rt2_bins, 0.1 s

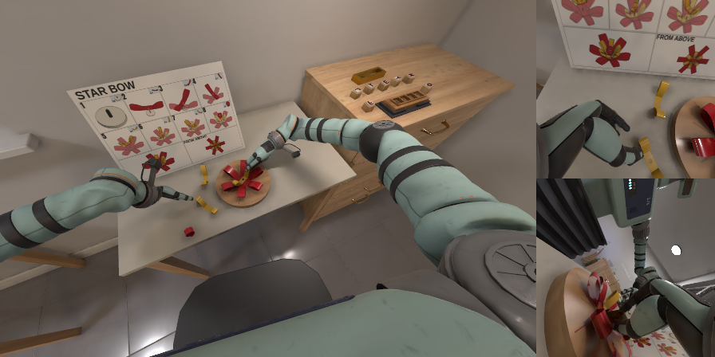R 488 -52 55, -10 64 -76, -53 61 59, 3, tips 13 28 105, 13 50 105, 5 37 58. L 424 154 54, -6 -73 -68, -58 -53 62, 18, tips 12 -18 105, 13 -60 105, 5 -37 62. Base. Camera 132 -17 553, 51 -15 -84, -23 -97 3

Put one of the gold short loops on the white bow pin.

0 128 128 128 128 128 128 255 128 128 128 128 128 128 128 128 128 128 123 123 128 128 128 197 128 128 128 128 128 128 128 128 128 128 128 128
